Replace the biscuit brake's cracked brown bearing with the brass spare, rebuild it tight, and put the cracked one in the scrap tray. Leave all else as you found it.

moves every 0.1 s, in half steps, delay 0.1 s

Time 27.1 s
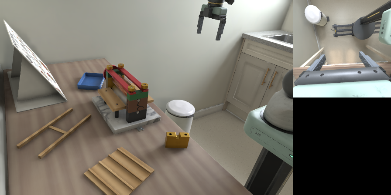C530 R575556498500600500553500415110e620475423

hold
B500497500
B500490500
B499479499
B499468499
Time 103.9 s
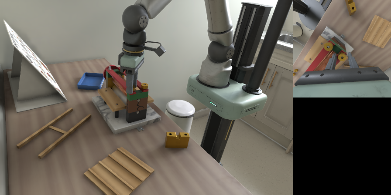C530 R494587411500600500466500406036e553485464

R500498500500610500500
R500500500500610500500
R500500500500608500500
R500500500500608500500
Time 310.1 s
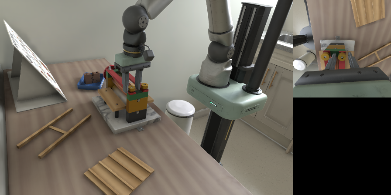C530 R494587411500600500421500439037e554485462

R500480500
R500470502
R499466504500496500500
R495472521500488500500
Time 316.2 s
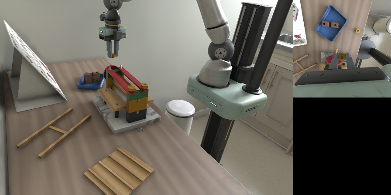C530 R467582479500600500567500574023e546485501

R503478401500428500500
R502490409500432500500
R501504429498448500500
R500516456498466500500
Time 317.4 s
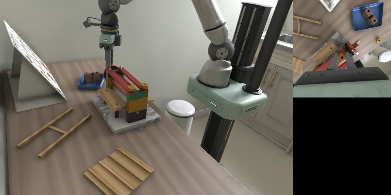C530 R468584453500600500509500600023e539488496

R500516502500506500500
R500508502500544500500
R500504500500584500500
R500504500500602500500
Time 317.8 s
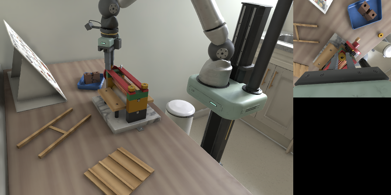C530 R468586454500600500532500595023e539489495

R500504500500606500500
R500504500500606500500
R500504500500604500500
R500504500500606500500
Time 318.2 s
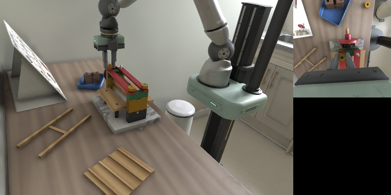C530 R468586454500600500590500544023e541487489

R500504500500606500500
R500504500500606500500
R500504500500606500500
R500504500500606500500
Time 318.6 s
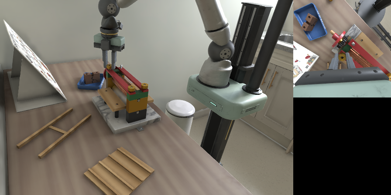C530 R468586454500600500594500467023e542487484

R500504500500606500500
R500504500500606500500
R500504500500606500500
R500504500500606500500
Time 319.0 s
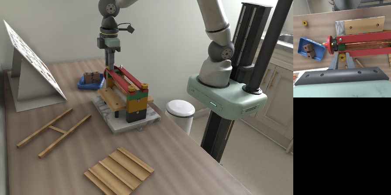C530 R468586454500600500542500409023e544486480

R500504500500606500500e504500487
R500504500500606500500
R500504500500606500500
R500504500500604500500
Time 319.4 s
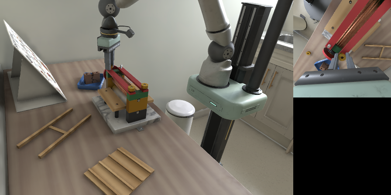C530 R468586454500600500464500407023e545486476

R500504500500604500500
R500504500500606500500
R500504500500606500500
R500504500500606500500
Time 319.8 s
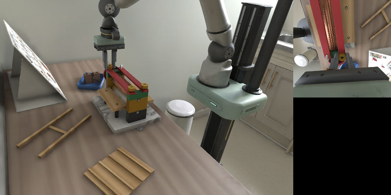C530 R468586453500600500409500460023e546486472

R500504500500606500500
R500504500500606500500
R500504500500600500500
R500504500500572500500
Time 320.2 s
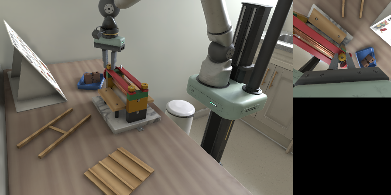C530 R468586453500600500407500537023e548487467

R502504500500540500500
R502504500500518500500
hold
hold
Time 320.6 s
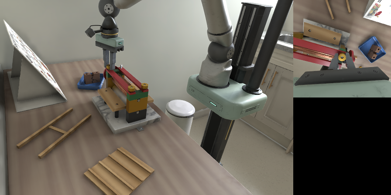C530 R468586453500600500420500560023e548487465

R502504500500500500513
hold
R500502500
hold
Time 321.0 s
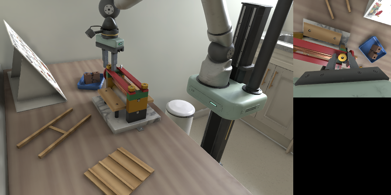C530 R468587453500600500420500560036e548487464

R500500500500492500500
R500500500500454500500
R500500500500412500500
R498498502500394500500
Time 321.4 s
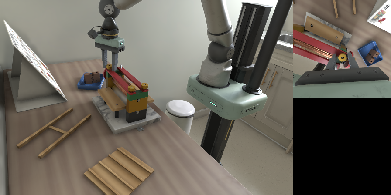C530 R468587453500600500408500539036e548487465

R500500500500392500500
R500500500500392500500
R500500500500390500500
R500500500500390500500
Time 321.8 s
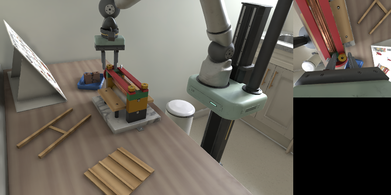C530 R468587454500600500409500458036e547486470

R500500500500392500500
R500500500500392500500
R500500500500390500500
R500500500500390500500
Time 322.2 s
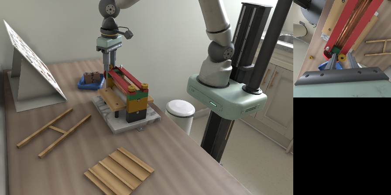C530 R468587453500600500470500405036e546486475

R500500500500392500500
R500500500500392500500
R500500500500390500500e491502527
R498500500500390500500
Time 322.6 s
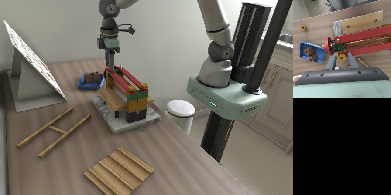C530 R468587453500600500551500414036e544486479

R498498502500392500500
R500500500500392500500
R502500500500390500500
R500500500500390500500
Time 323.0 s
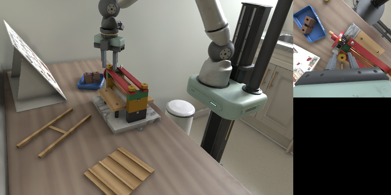C530 R468586454500600500598500480036e542487485

R500500500500392500500
R500500500500392500500
R500500500500390500500
R500500500500392502500
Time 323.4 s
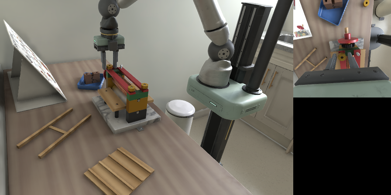C530 R468586453500600500581500559036e541488489

R500500500500392500500
R500500502500390500500
R498500502500396500500
R500500500500428500500
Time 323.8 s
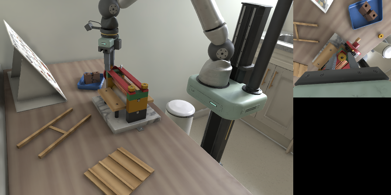C530 R468586454500600500511500599036e539489495

R500500498500462500500
hold
R500500500500496500500
hold
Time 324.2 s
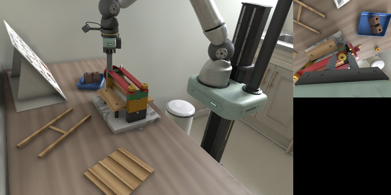C530 R468586453500600500484500599036e538490497

R500500500500500500464
hold
hold
hold
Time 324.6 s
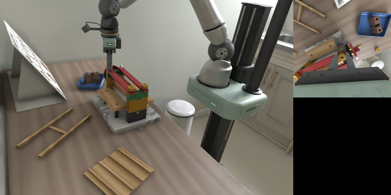C530 R468586454500600500484500599023e538490497

R500500500500526500500
R500500500500570500500
R500500500500600500500
R500500500500608500500
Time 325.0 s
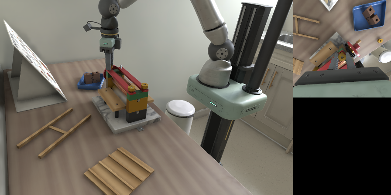C530 R468586454500600500519500598023e538489495

R500500500500608500500
R500500500500608500500
R500500500500610500500e508494483
R500500500500610500500
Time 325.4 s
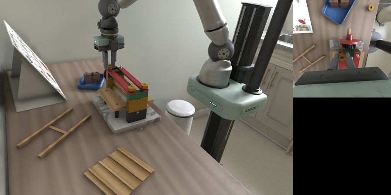C530 R468586454500600500585500552023e541488490

R500500500500610500500
R500500500500610500500
R500500500500608500500
R500500500500608500500
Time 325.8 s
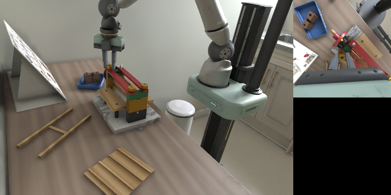C530 R468586454500600500596500472023e542487485

R500500500500610500500
R500500500500610500500
R500500500500610500500
R500500500500610500500
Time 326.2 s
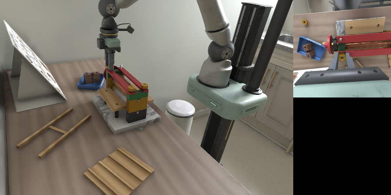C530 R468586454500600500543500410023e544486480

R500500500500608500500
R500500500500608500500
R500500500500610500500
R500500500500610500500
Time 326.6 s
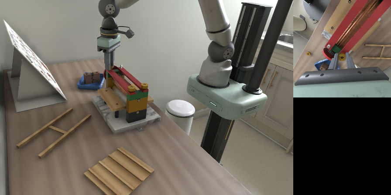C530 R468586454500600500462500407023e545486476

R500500500500610500500
R500500500500608500500
R500500500500608500500
R500500500500610500500
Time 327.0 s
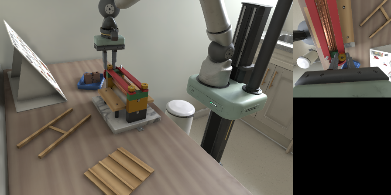C530 R468586454500600500406500466023e547486471

R500500500500610500500
R500500500500608500500e504502485
R500500500500590500500
R500500500500554500500
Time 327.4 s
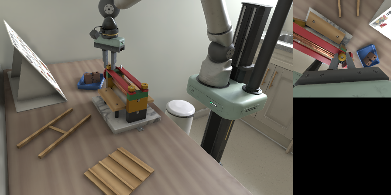C530 R468586454500600500411500545023e548487466

R500500500500526500500
hold
hold
R500500500500500500513
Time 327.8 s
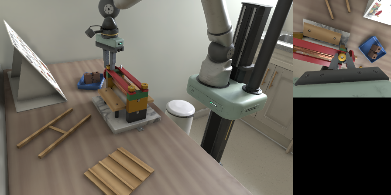C530 R468586454500600500420500560023e548487465

hold
hold
hold
R500500500500492500500
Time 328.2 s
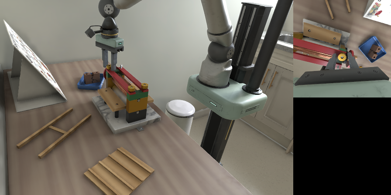C530 R468586454500600500420500561036e548487465

R500500500500452500500
R500500500500412500500
R500500500500394500500
R500500500500392500500
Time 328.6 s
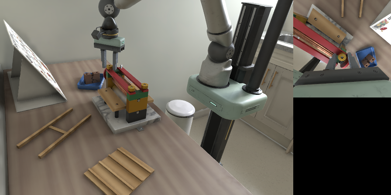C530 R468586454500600500402500519036e548487467

R500500500500392500500
R500500500500390500500
R500500500500390500500
R500500500500392500500
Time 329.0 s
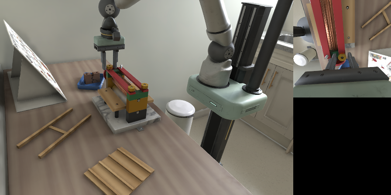C530 R468587454500600500420500440036e546486472

R500500500500392500500
R500500500500390500500
R500500500500390500500
R500500500500392500500
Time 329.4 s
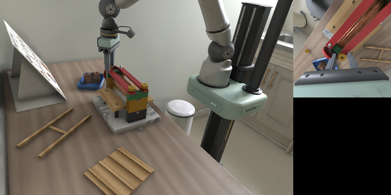C530 R468587454500600500491500400036e545486476

R500500500500392500500
R500500500500390500500
R500500500500390500500
R500500500500392500500
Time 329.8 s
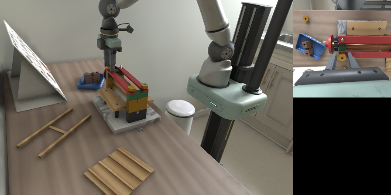C530 R468587454500600500567500426036e544486481

R500500500500392500500
R500500500500390500500
R500500500500390500500
R500500500500392500500
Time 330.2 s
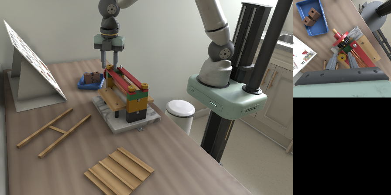C530 R468586454500600500600500500036e542487485

R500500500500392500500e490506530
R500500500500390500500
R500500500500390502500
R500502498500392502500
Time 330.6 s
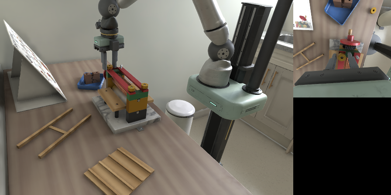C530 R468586454500600500567500574036e540488491

R500502500500392500500
R500500502500396498500
R500498500500428500500
R500500500500462500500
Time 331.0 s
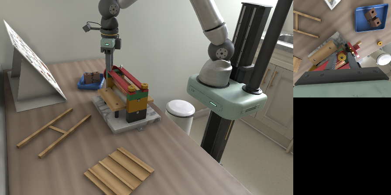C530 R468586454500600500495500600036e538490497

R500500500500484500500
R500500500
hold
R500500500500502500464
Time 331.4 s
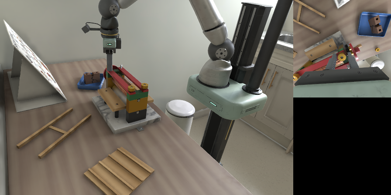C530 R468587454500600500484500599036e537490498

R500500500
R500500500500500500500
hold
R500500500
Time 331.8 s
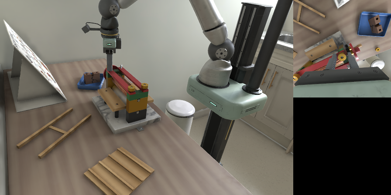C530 R468587454500600500484500599036e537490498

hold
hold
hold
R500500500500508500500
R500500500500546500500
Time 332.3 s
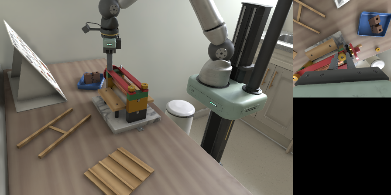C530 R468587454500600500484500599023e537490498

R500500500500588500500
R500500500500606500500
R500500500500608500500
R500500500500608500500
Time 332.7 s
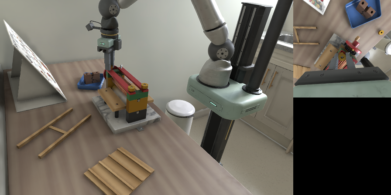C530 R468587454500600500539500592023e539489494

R500500500500610500500
R500500500500610500500
R500500502500608500500
R500500502500608500500
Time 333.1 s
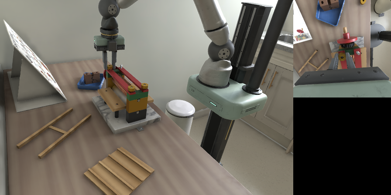C530 R468587453500600500594500533023e541487488

R500500502500610500500
R500500502500610500500
R500500502500610500500
R500500502500610500500
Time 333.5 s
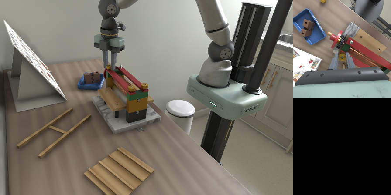C530 R468587453500600500588500453023e543486483

R502500502500608500500
R502500502500608500500
R502500500500610500500
R502500500500610500500
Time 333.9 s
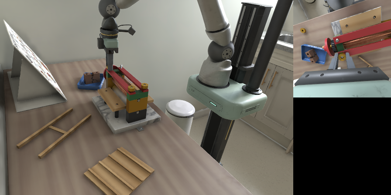C530 R468587454500600500524500403023e545486478

R502500500500610500500
R502500500500610500500e502500488
R502500500500608500500
R502500500500608500500
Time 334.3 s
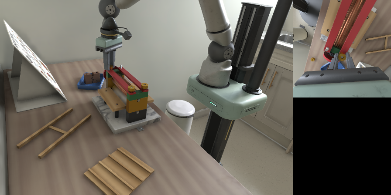C530 R468587454500600500443500418023e546486474

R502500500500610500500
R502500500498610500500
R502500500498608500500
R500500500500608500500
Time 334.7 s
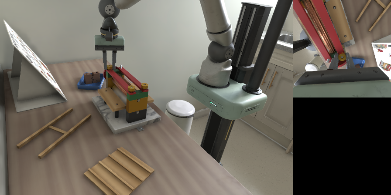C530 R468587454500600500401500487023e547486470

R500500500500604500500
R500500500500572500500
R500500500500538500500
R500500500500516500500
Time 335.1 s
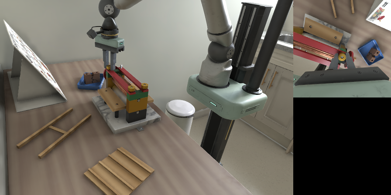C530 R468587454500600500416500554023e548487465

hold
hold
R500500500500500500513
hold
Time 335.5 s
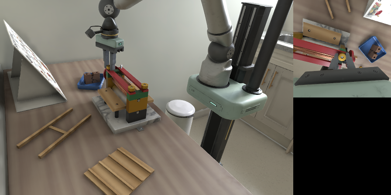C530 R468587454500600500420500560023e548487465

hold
hold
R500500500500492500500
R500500500500456500500
